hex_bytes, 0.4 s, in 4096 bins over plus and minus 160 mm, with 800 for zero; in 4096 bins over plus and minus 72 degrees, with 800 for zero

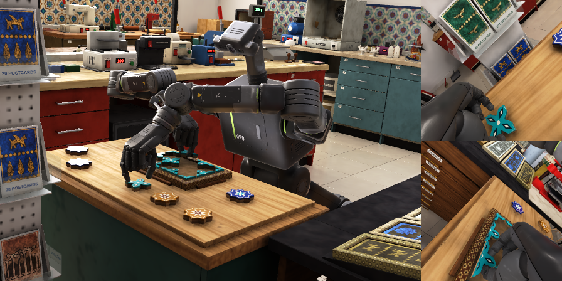R -45 434 1484, 0 100 0, 71 0 -71, 6, tips 15 33 124, 15 62 125, 7 45 63, -10 42 56, -22 42 51. L -154 444 1271, 0 100 0, 81 0 58, 28, tips 15 -17 124, 15 -77 126, 6 -44 74, -10 -40 66, -21 -39 59. Base. Camera 489, 2 26 97, 100 -7 0

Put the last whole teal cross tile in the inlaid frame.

7FE8088988018017F2EC57EA72F83F7E48CF83F8008008008037F380080080080080680689E800800800D318007A380080287F801800800800800800800800800800800800800
